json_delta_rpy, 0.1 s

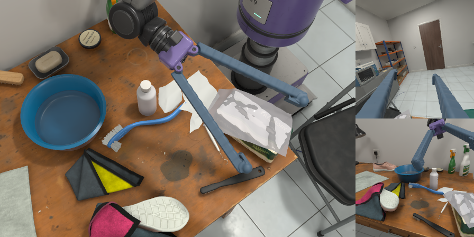R 547 448 335, -28 93 -25, 92 18 -33, 168. Camera 950 594 1153, -28 -33 -90, -81 59 3

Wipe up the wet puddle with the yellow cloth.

{"arm": {"position": {"x": 9.5, "y": -8.0, "z": -6.0}, "rotation": {"roll": -2.5, "pitch": 0.4, "yaw": -3.5}, "grip": 0.85}}
